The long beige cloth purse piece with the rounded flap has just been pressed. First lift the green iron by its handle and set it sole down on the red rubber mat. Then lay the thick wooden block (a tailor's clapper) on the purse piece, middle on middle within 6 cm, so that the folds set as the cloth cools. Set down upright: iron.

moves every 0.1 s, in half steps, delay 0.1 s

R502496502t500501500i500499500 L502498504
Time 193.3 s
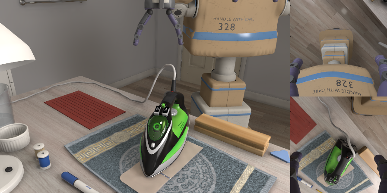C525 R511542446500600500600500509126t500426646i500574647e546465490 L599510481500600500400500491126t500575646i500426647e649457522

R503502494498486500500t500512500i500488500
R503512479496464502500
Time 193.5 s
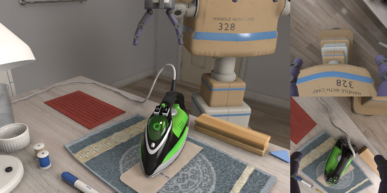C525 R511542445500600500599500513124t500429647i500570647e546465490 L599510482500600500400500491126t500575646i500426647e649457522

R506520465494442503500t500510499i500490499e495520478 L502498502
R508526451495424505500t500507499i500490499e491524473
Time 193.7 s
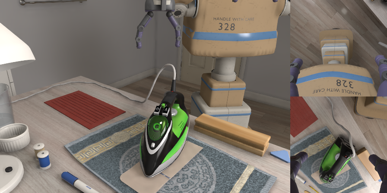C525 R511544441499600498595501532107t500438646i500561647e546467487 L599510482500600500400500491126t500575646i500426647e649457522

R508526449493414507500t500506500i500489500e492530469
R506520455493414507500t500506500i500488500
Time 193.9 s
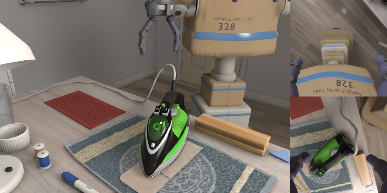C525 R511548435498600496579504561096t500442646i500555646e545470484 L598510481500600500400500491126t500575646i500426647e649457522

R507514463493414507500t500506500i500488500
R506512469493412509500t500507500i500488500e502520486
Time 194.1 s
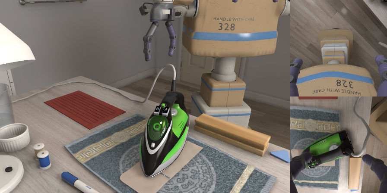C525 R512550430498600493556507582085t500446646i500548647e545474482 L599510481500600500400500491126t500575646i500426647e649457522

R506510471493412511500t500508500i500488500e504518487
R507508473494414513500t500508500i500495500e506520485
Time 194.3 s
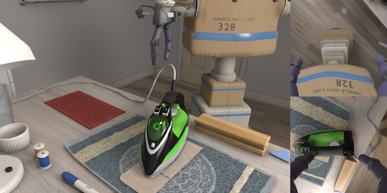C525 R512551427497599490526511596073t500451646i500541647e546475481 L599510482500600500400500491126t500575646i500426647e649457522

R506508471494412513500t500508500i500495500e502518488
R504508471494414515500t500508500e500520486
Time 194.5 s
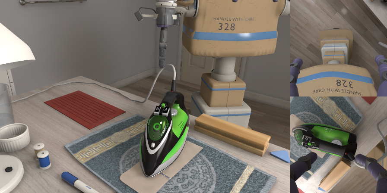C525 R513552424496599487494513599066t500456646i500538647e546477479 L599510481500600500400500491126t500575646i500426647e649457522

R504508471494412517500t500508500i500498500e502524484
R505510473496414519500t500506500i500487498e502522486
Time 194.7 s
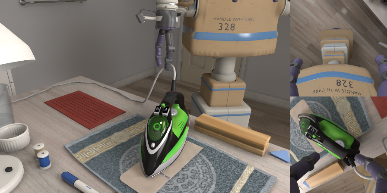C525 R513554420495598483462513591059t500461646i500536647e547479478 L599510481500600500400500491126t500575646i500426647e649457522

R506520467496416519500t500503500i500499500e496524484
R506532455496420519500i500502500
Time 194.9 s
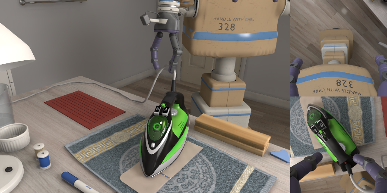C525 R513556416494598481434510574050t500464646i500530646e547481477 L599510482500600500400500491126t500575646i500426647e649457522

R506544449496424519500
R508552451496426519500
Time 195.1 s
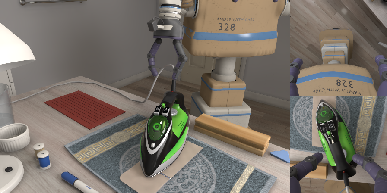C525 R514561410493597478415506553054t500464646i500535646e546487473 L599510481500600500400500491126t500575646i500426647e649457522

R508550465498444514500
R504540483
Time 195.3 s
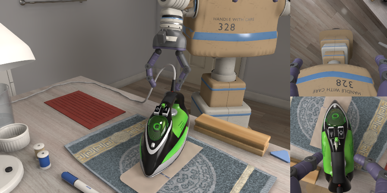C525 R514567405493597476405501532055t500464646i500535646e545492471 L598510481500600500400500491126t500575646i500426647e649457522

R501524496498494502500
R502508502
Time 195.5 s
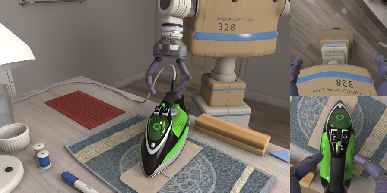C525 R514570404493597476404500530055t500464646i500535646e545494470 L599510481500600500400500491126t500575646i500426647e649457522

hold
hold
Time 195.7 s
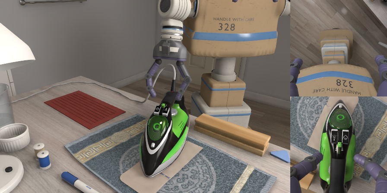C525 R515571405492597475404500530055t500464646i500535646e545495470 L599510482500600500400500491126t500575646i500426647e649457522

hold
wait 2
R503492506
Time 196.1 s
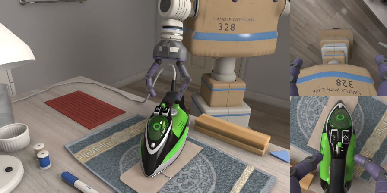C525 R514571405492597475405500530055t500464646i500535646e545495470 L599510481500600500400500491126t500575646i500426647e649457522

hold
hold
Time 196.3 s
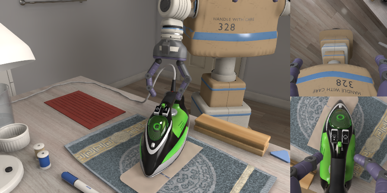C525 R515570405492597475405500530055t500464646i500535646e546494470 L599510481500600500400500491126t500575646i500426647e649457522

hold
R502518504
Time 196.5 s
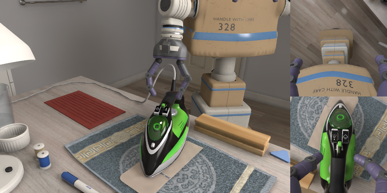C525 R515570405492597475405500530055t500464646i500535646e546494470 L599510481500600500400500491126t500575646i500426647e649457522

R502542504500502500500t500505500i500495500
R502554504
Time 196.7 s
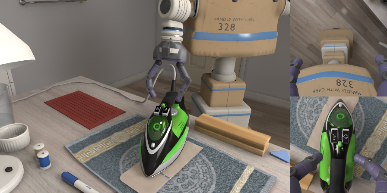C525 R515575405492597476405500530053t500465646i500535646e546497469 L599510482500600500400500491126t500575646i500426647e649457522

R502554504t500505500
R502542504t500504500i500496500
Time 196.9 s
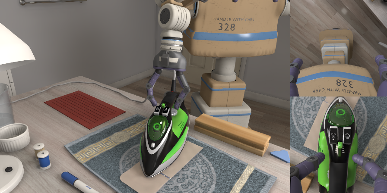C525 R515581405492597476405500531046t500468646i500531646e547501468 L599510481500600500400500491126t500575646i500426647e649457522

R502528504t500507498i500489498
R502512504t500502500i500497500
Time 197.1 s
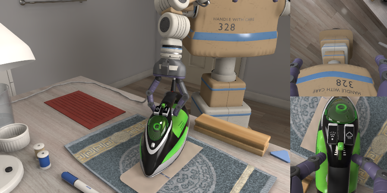C525 R515584405492597476405500531040t500472646i500528646e547503468 L599510481500600500400500491126t500575646i500426647e649457522

Rt500508499i500489498
Rt500498501i500503501
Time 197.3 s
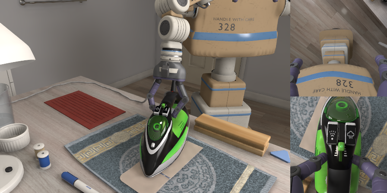C525 R515585405492597475405500531034t500474645i500524646e548503468 L599510481500600500400500491126t500575646i500426647e649457522

Rt500503501i500497501
Rt500503501i500498502
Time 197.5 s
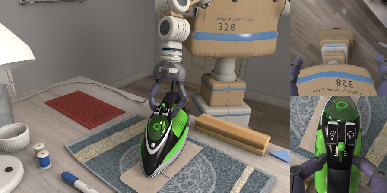C525 R515585405492597475405500531033t500474646i500524646e548503468 L599510481500600500400500491126t500575646i500426647e649457522

Ri500496500
Rt500506500i500495500
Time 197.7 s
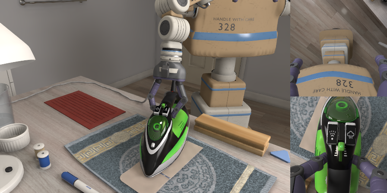C525 R515585405492597475405500531027t500478646i500521647e548503468 L599510481500600500400500491126t500575646i500426647e649457522

Rt500506500i500494500
Rt500506500
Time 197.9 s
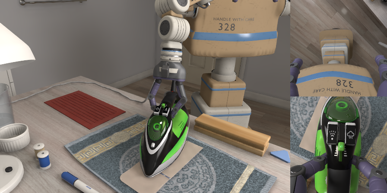C525 R515585405492597475405500531020t500482646i500518647e548503468 L599510481500600500400500491126t500575646i500426647e649457522

Rt500506500i500495500
Rt500501500i500494500
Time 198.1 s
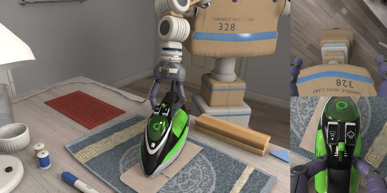C525 R515585405492597475405500530015t500484647i500516647e548503468 L599510481500600500400500491126t500575646i500426647e649457522

Ri500494500
Ri500497500
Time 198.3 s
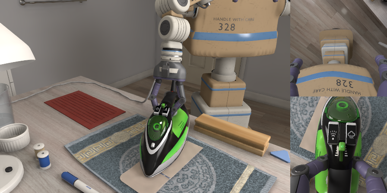C525 R515585405492597475405500531012t500484647i500513647e548503468 L599510481500600500400500491126t500575646i500426647e649457522

Rt500512496i500488495
Rt500518493i500481490
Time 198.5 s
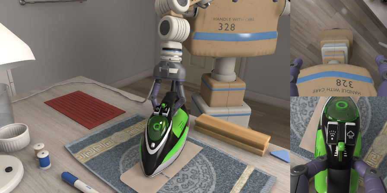C525 R515585405492597475405500531009t500485646i500511647e548503468 L598510481500600500400500491126t500575646i500426647e649457522

R500494502
R498480496t500516492i500480489
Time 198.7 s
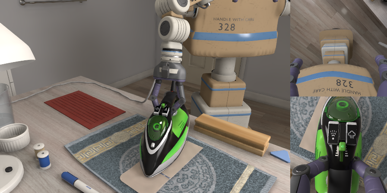C525 R515586405492597476405500530002t500489645i500508644e547503468 L599510481500600500400500491126t500575646i500426647e649457522

R495464491t500518491i500477488
R496448486t500520490i500474485
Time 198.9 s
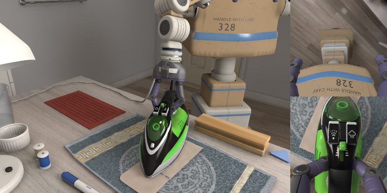C525 R514583404492597476405500531001t500490644i500508644e546502468 L598510481500600500400500491126t500575646i500426647e649457522

R498438486t500521488i500470482
R501430490t500523486i500467478
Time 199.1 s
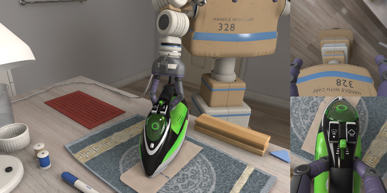C525 R513578402492597476405500531000t500493643i500507643e543500468 L598510481500600500400500491126t500575646i500426647e649457522

R502418498t500522486i500467478
R500420502t500522487
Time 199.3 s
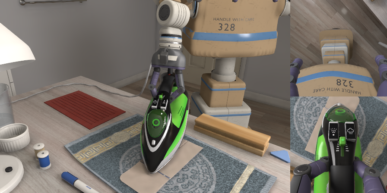C525 R513571401492597476405500531000t500493643i500506642e540497469 L598510481500600500400500491126t500575646i500426647e649457522

R501438506i500468480
R503464506
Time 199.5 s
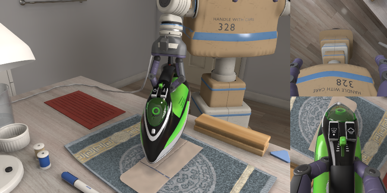C525 R513565400492597475405500530000t500493643i500506642e538494470 L599510481500600500400500491126t500575646i500426647e649457522

hold
hold
